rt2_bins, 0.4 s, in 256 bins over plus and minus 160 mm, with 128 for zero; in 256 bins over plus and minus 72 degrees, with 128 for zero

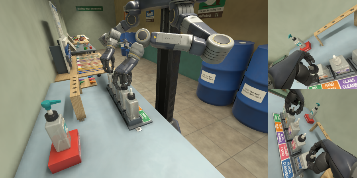R 400 -71 954, 0 1 -100, 91 41 0, 27, tips 15 25 124, 24 67 125, 6 68 125, -10 43 56, -22 41 51. L 466 188 954, 0 -1 -100, -100 5 0, 40, tips 15 -19 124, 24 -74 125, 6 -74 125, -10 -41 66, -21 -39 59. Base. Camera 759 663 1222, -53 -71 -46, -79 62 -5

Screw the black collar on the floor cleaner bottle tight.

0 128 128 129 129 128 77 222 128 124 129 128 129 128 128 129 129 128 128 128 128 128 128 128 129 128 128 128 145 175 128 124 128 128 131 128 128 132 128 128 128 128 128 128 128 128 128 128
